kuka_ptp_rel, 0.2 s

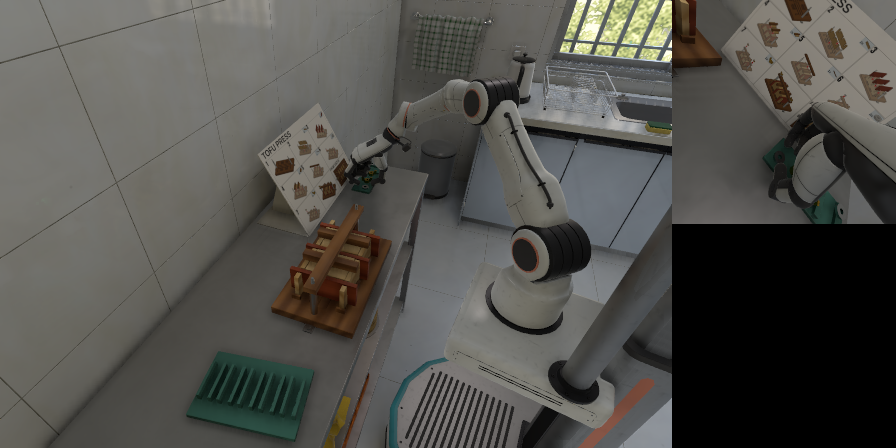R joints 41 48 75 28 62 -114, 659 -351 20, 0 0 -100, 87 49 0, 19, tips 24 38 155, 24 95 157, 9 62 106, -14 57 94, -30 56 85. Torso joints 499. Base. Camera 137 736 799, 40 -67 -63, -86 -51 0

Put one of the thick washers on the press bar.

PTP_REL {A1 -0.07, A2 0.17, A3 0.30, A4 0.41, A5 -0.46, A6 -0.23}
GRIP(19.6)
